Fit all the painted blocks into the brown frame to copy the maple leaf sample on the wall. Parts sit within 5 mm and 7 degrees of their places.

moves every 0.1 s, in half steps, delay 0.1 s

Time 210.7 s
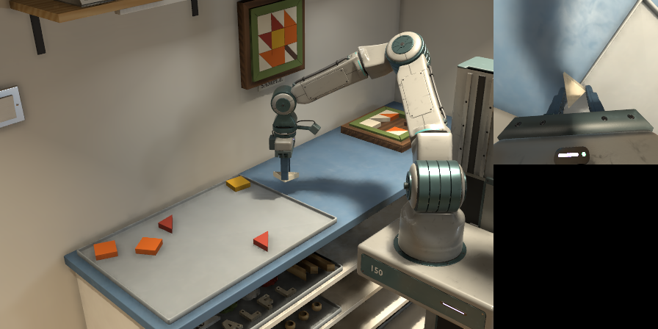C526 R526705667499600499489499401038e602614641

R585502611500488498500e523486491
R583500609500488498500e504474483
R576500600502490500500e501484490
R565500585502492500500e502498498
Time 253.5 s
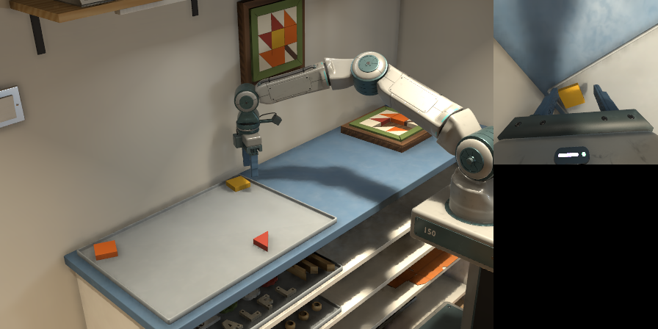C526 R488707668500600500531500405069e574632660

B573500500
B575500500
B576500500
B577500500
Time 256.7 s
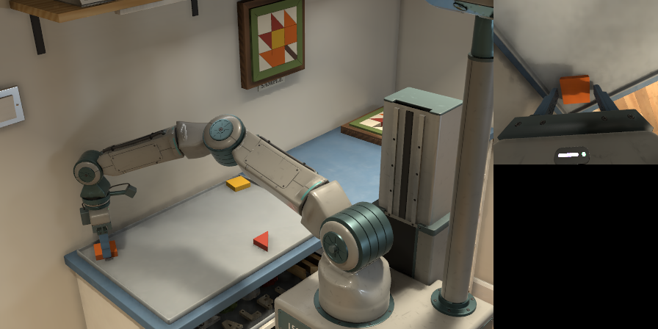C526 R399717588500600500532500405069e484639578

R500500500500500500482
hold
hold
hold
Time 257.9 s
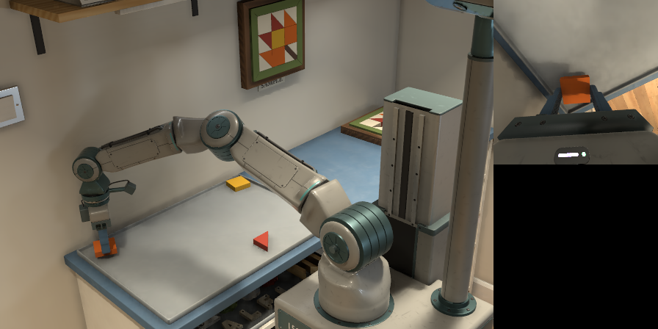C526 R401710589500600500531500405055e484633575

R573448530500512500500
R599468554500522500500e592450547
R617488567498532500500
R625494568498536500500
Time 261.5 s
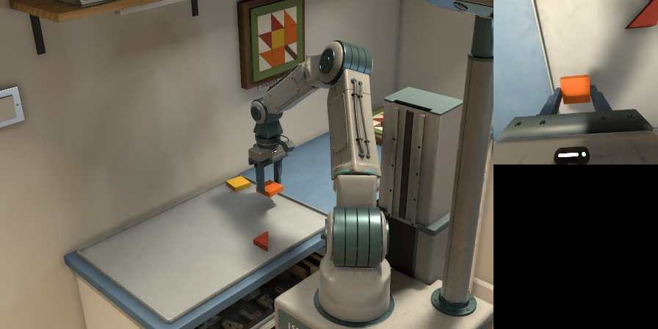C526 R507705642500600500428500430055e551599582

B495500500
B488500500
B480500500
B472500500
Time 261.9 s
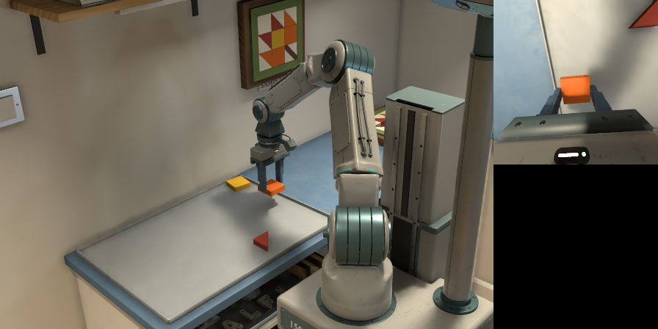C526 R510705645500600500428500430055e554599585

B465500500
B459500500
B454500500
B448500500
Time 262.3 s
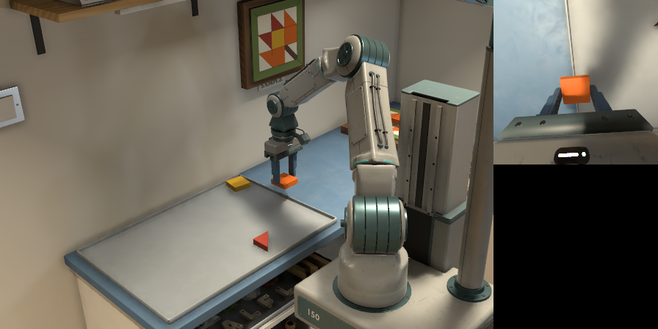C526 R523705657500600500428500430055e565599595

B443500500
B438500500
B434500500
B430500500
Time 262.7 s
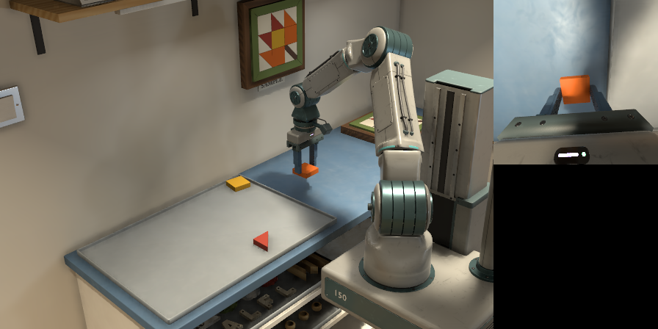C526 R542705675500600500428500430055e583599613

B428500500
B425500500
B423500500
B422500500
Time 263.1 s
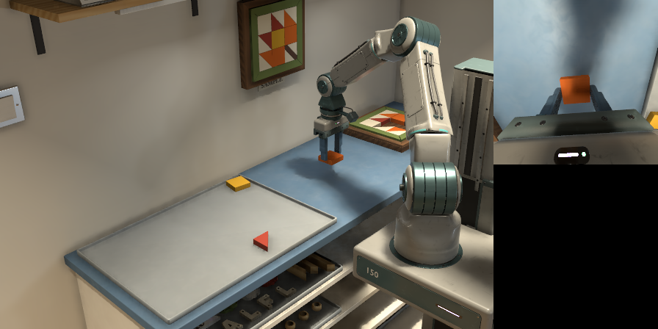C526 R564705696500600500428500430055e605599633

B422500499
B423500499
B424500500
B425500500
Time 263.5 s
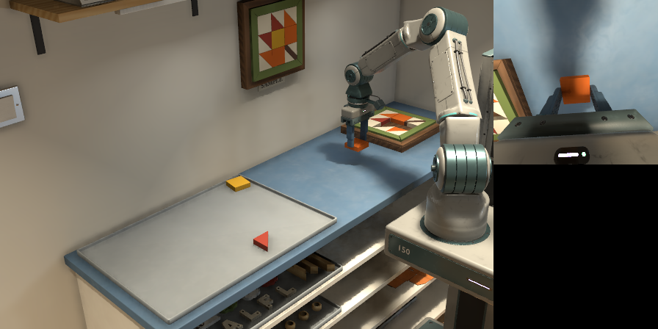C526 R587705718500600500428500430055e628599655

B427500500
B430500500
B434500500
B438500500
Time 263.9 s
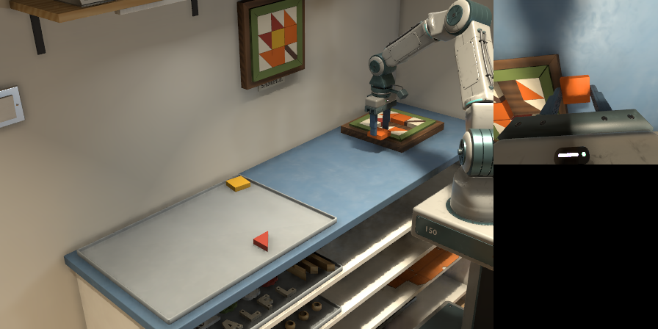C526 R605705735500600500428500430055e649599675

B443500500
B448500500
B453500500
B459500500
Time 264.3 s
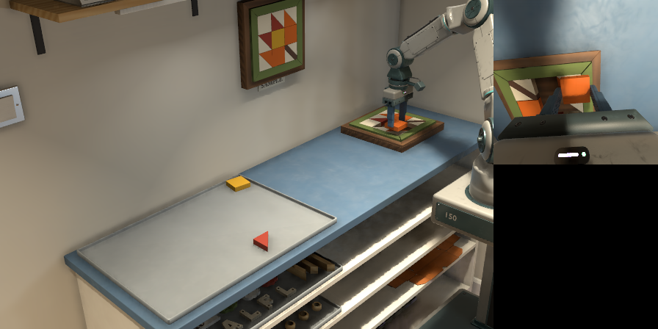C526 R621705750500600500428500430055e665599690

B466500500
B473500500
B479500500
B486500500
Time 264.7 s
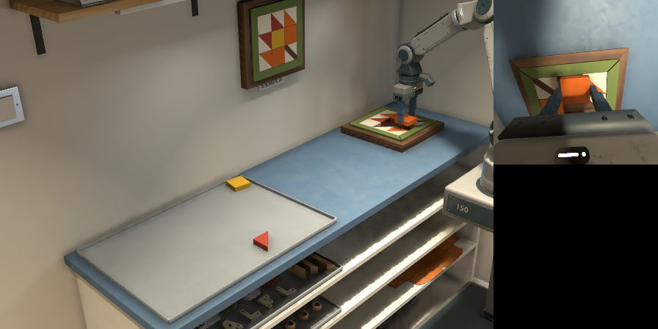C526 R630705759500600500428500430055e673599698

hold
hold
hold
hold
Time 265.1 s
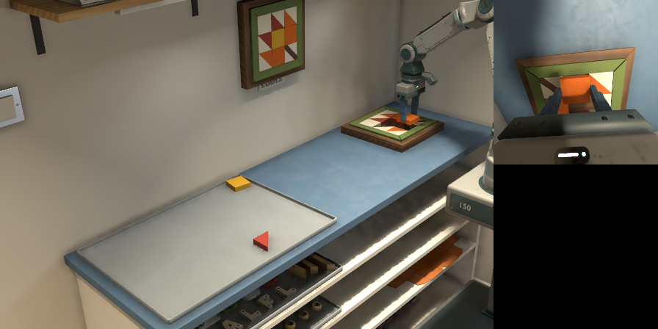C526 R631705760500600500428500430055e674599699

hold
hold
R496510503
R492520503e502516514
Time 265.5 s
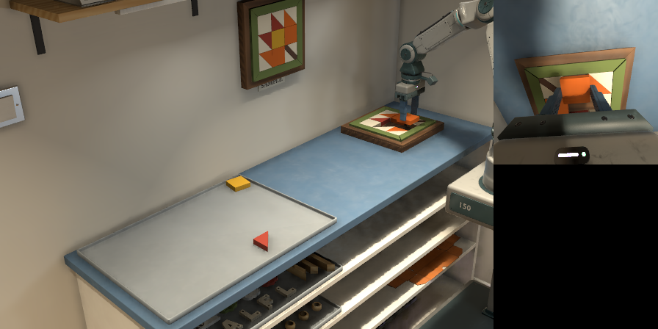C526 R630705760500600500428500430055e674600700

R492522503500498500500e507520517
R496514503e510516513
R498506502
hold
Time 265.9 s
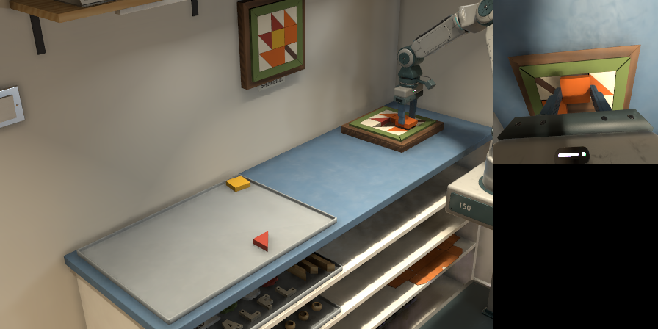C526 R629708760500600500429500430055e676603702

hold
hold
R502502498
R500504498e509506505
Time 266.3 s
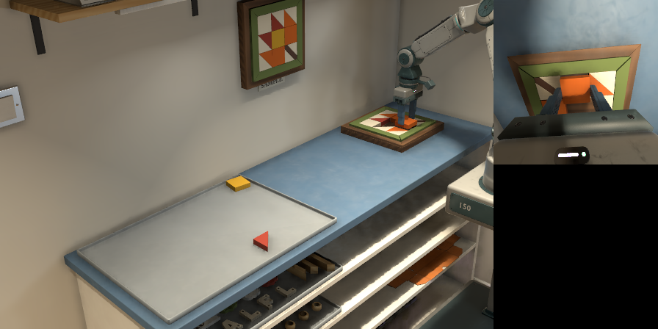C526 R629709760500600500429500430055e676603702

R500510498e511510508
R502514500e512514512
R502516500e512514510
R502514500e512514510
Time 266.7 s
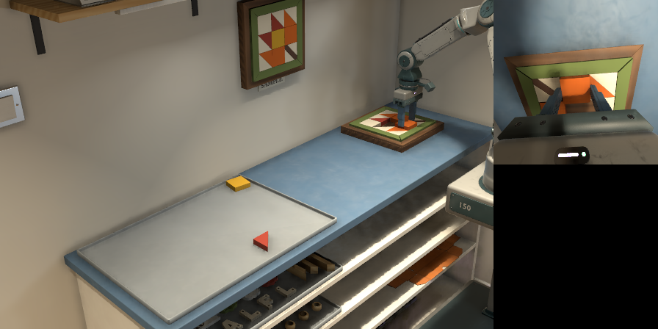C526 R630712760500600500429500430055e678605704

R500508498e507508505
Re502502502
hold
hold
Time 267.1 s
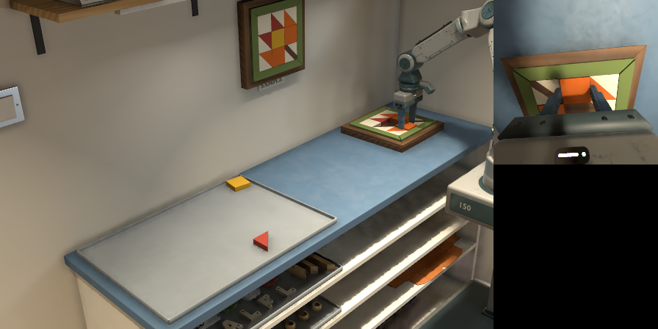C526 R629712760500600500429500430055e679606705

hold
hold
R502500502
hold
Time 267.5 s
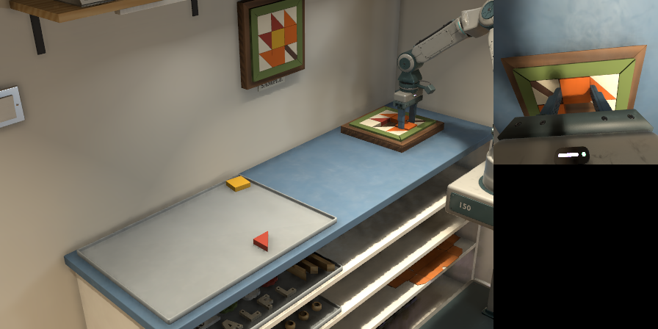C526 R630712760500600500429500430055e679606705

hold
R500500500
hold
R500500500500500498510
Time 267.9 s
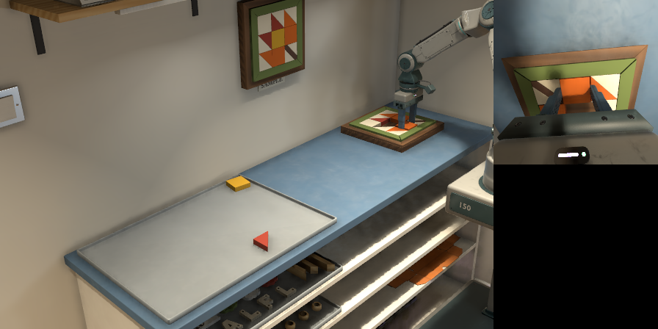C526 R630712760500600500429500430057e679606705

R500500500500500498509
R500498500
R500484498e497488490
R495468493
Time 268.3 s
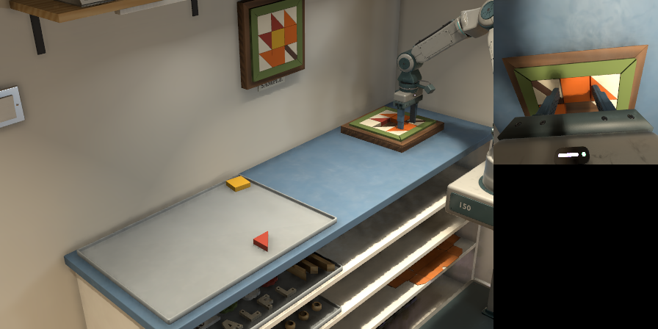C526 R630710760501600500429500430064e678606704

R473462468500498500500e499474480
R450468439500492500500e501476480
R430482411500482500500e498480484
R418494395500474500500e490488489
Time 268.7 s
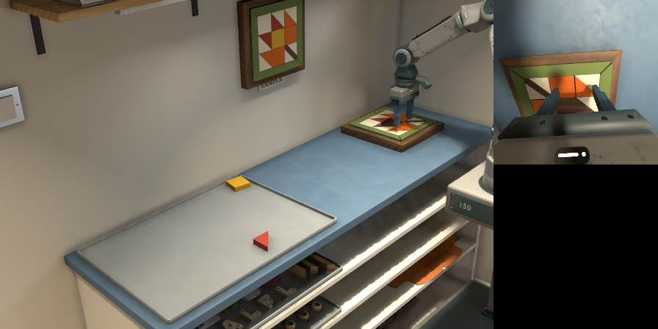C526 R621705749501600500433501426064e678601701

R412500388500468500500
R410502388498464500500
R410500388498458500500
R410502388498456502500
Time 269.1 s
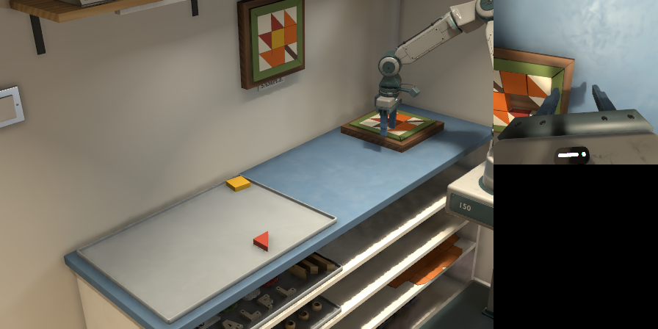C526 R601705724501600500457500410064e671599699

R412502386500452502500
R412502388500450500500
R410502388498448500500
R410502388498448500500
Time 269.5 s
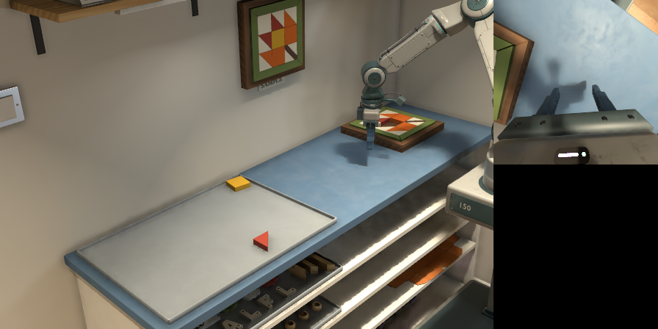C526 R583706700501600500492500400064e658599698

R412502388500446500500
R412502388500444500500
R410502388498444500500
R410502388498444500500e408528481
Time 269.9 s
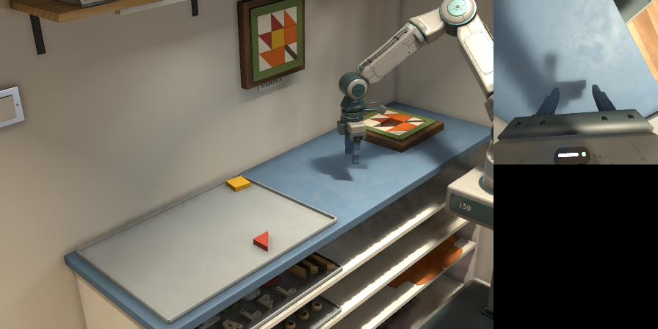C526 R567706680501600500526500403064e641604696

R410502386500442500500
R412502386500442502500
R412502388498444502500
R411502390498446502500
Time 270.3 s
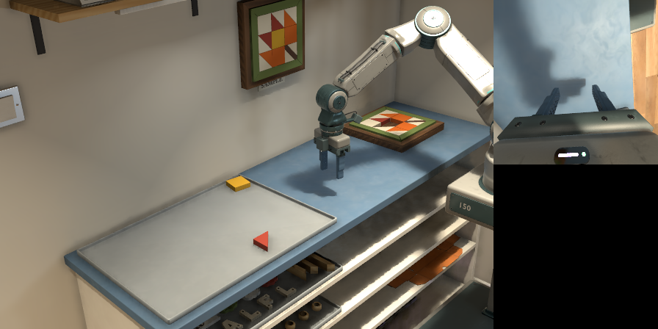C526 R549707657501600500562499422064e621611690

R410502388500446500500
R410502386500446500500
R412502386500450500500
R412502388500452502500e416542411
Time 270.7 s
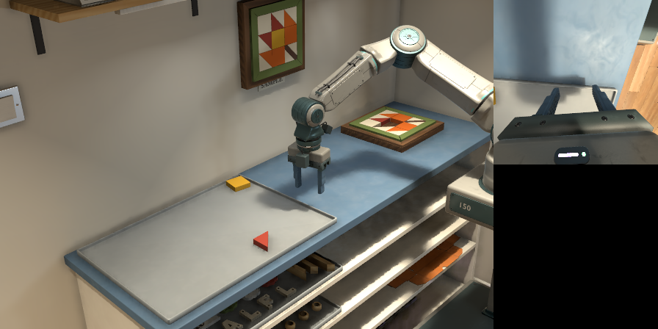C526 R531707634501600500587499450064e601622678

R410502388500454502500e420544401
R410502388498458502500e426552394
R410504388500462502500
R413502392500464502500
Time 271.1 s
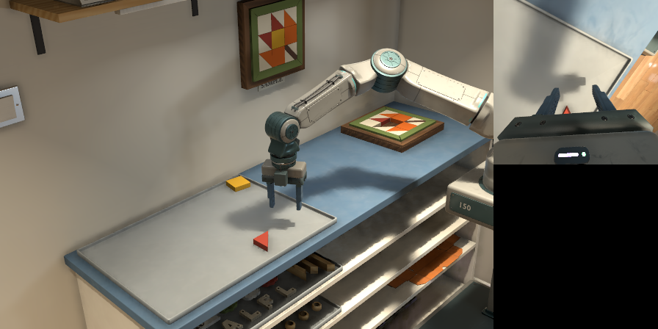C526 R510708608501600500598499482064e586633656

R423500402500472502500
R436502423500480502500
R456502448500488502500
R473500468500492502500
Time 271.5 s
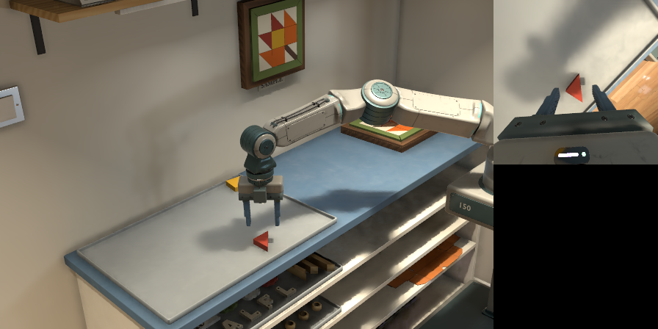C526 R500708594501600500600499495064e579645632

R486498488
R493498497
hold
hold
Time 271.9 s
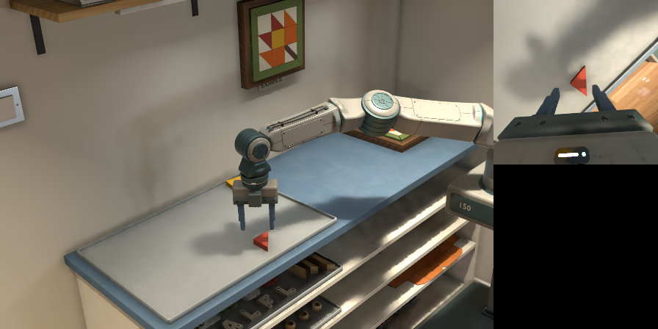C526 R498708592501600500600499496064e578647628

hold
R500500500
R502506500500500500489
R506516501
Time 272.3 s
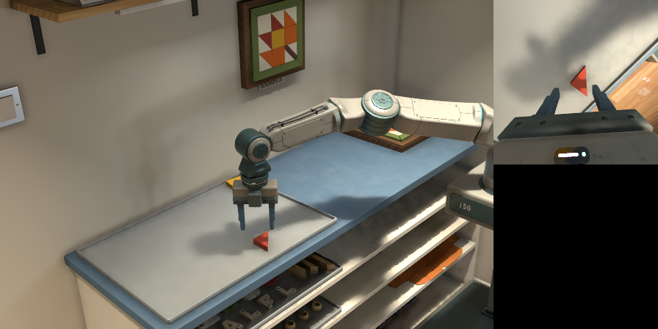C526 R498708592501600500600499496052e578647629

R509530503
R507540503498498500500
R504538499
R502526500
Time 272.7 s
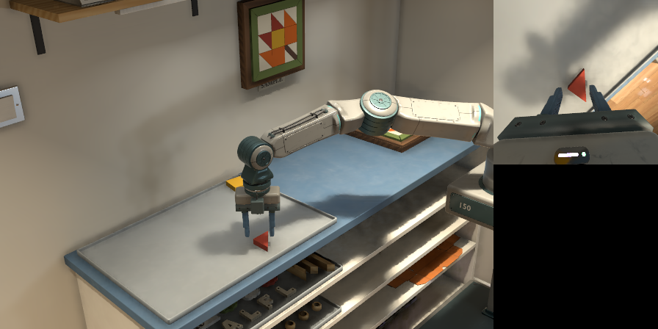C526 R499715593501600499600499497053e578648632

R500512500
R500504500
hold
hold
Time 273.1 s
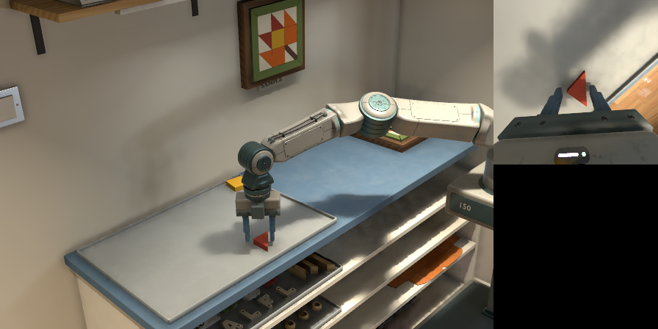C526 R499717593500600499600500497053e578649632

hold
R500500500500500502482
hold
hold
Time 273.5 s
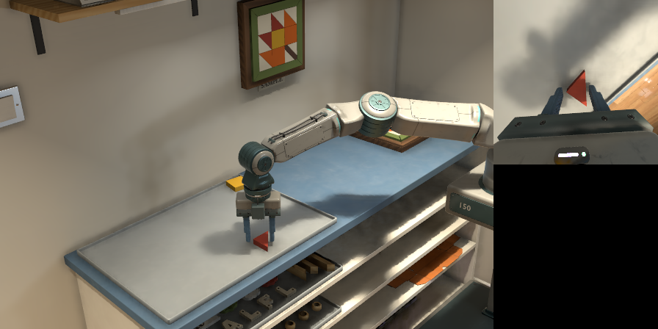C526 R500717593500600499600500497038e578649633

hold
R500490500
R500474500
R508456511500502500500
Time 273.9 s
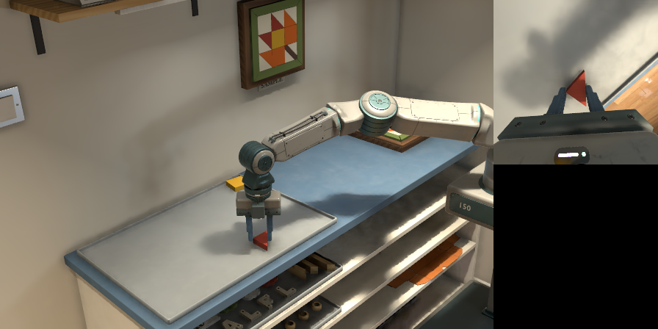C526 R499715593500600499600500497038e578648633

R521442529
R537444561500508498500
R558464592500514498500
R571486613500520498500
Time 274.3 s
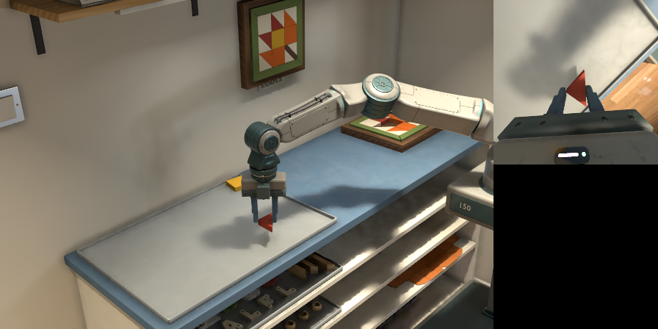C526 R506705603500600500600500492038e582637648

R579496620500524500500
R579498620500528498500e569442613
R579500620500530498500
R579500620500530498500
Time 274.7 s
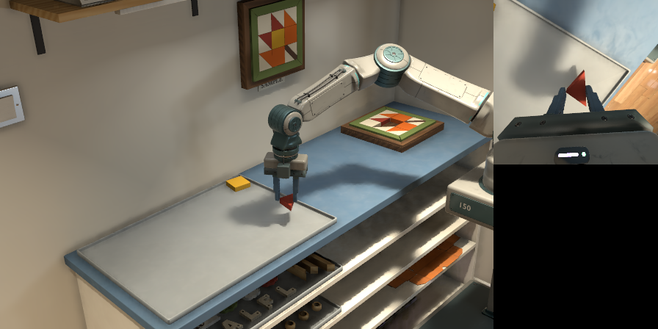C526 R522704628499600500596501473038e596625671

R579500620500532500500
R579498620500534500500
R578500618500536498500
R576500618500536498500
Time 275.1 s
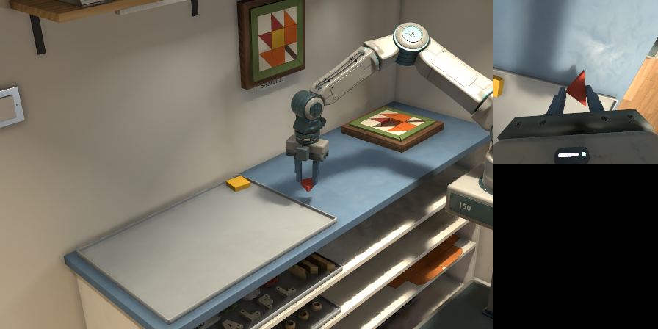C526 R540705655499600500586500449038e613616688

R576500618500536498500
R576498618500536500500
R578500618500538500500
R576500618500538500500
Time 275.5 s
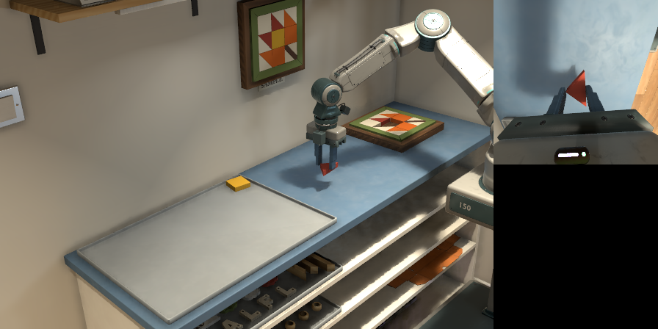C526 R553704676499600500572501430038e632611697

R576500618500538498500e582478524
R576498618500538498500
R576500618500538500500
R576500618500536500500
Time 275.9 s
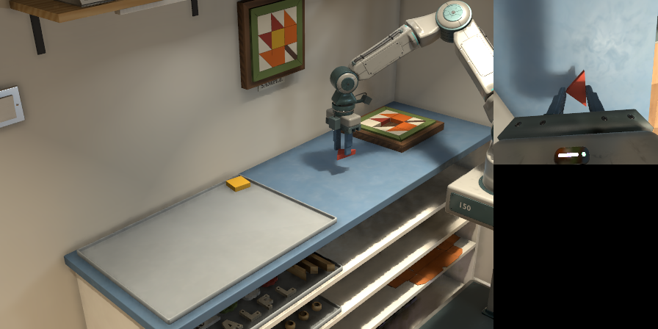C526 R569704701499600500551500414038e649607702

R576500618500536500500
R576500618502534500500
R576500618502534500500
R576500618500532498500
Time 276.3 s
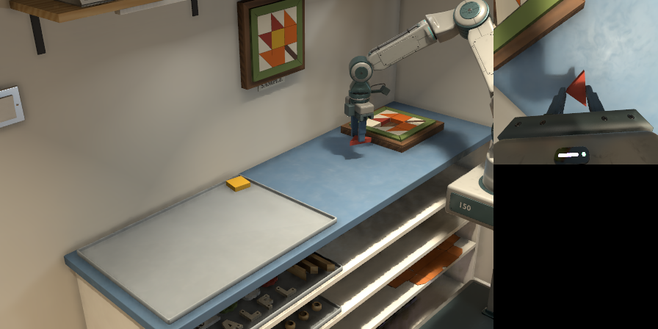C526 R585704725499600500528500404038e662608706

R577500620500530498500
R576500618500526500500
R576502616502524500500
R571502609502522500500
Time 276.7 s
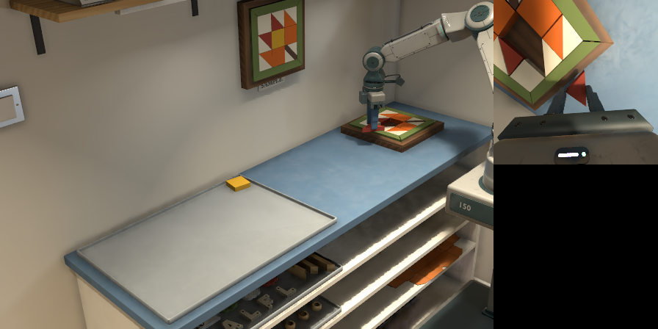C526 R602705752500600500507500400038e672613710

R559500594502518500500e518522513
R545500570500512500500
R529500544500506500500
R516500524
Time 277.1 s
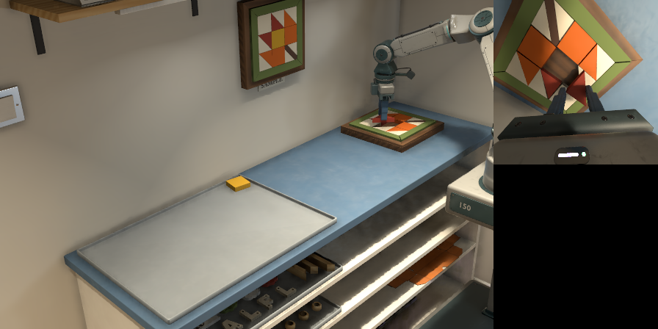C526 R610705764499600500499500400038e675617712

R507498509502502500500
hold
R500500500
hold
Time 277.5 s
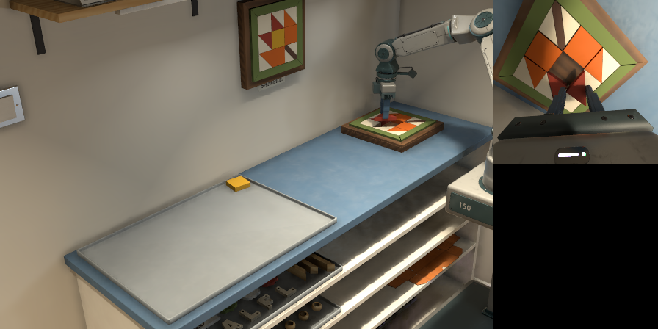C526 R611704766499600500498500400038e675617712

R498506500
R496516499
R494522499
R496520499
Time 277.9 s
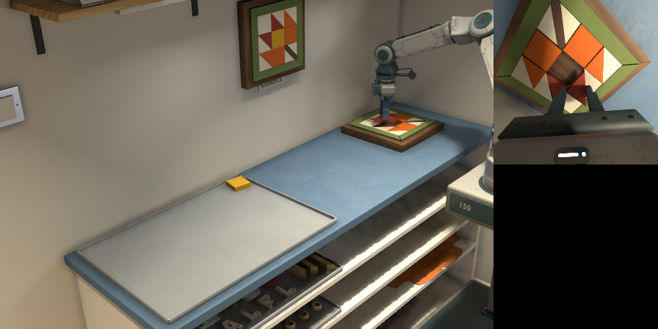C526 R610708766500600500498500400038e675619713

R498512500
R498504500
hold
hold
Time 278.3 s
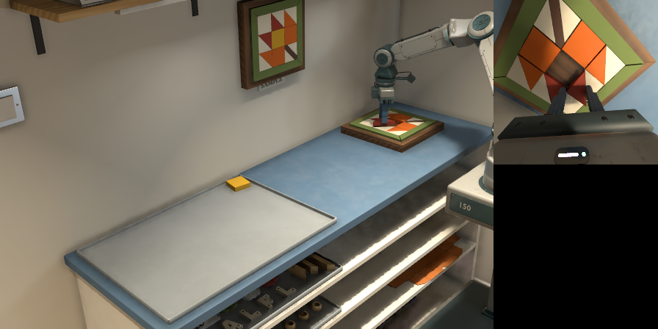C526 R610709766499600500498500400038e674619714

hold
R500500500
R500502498
R500508498
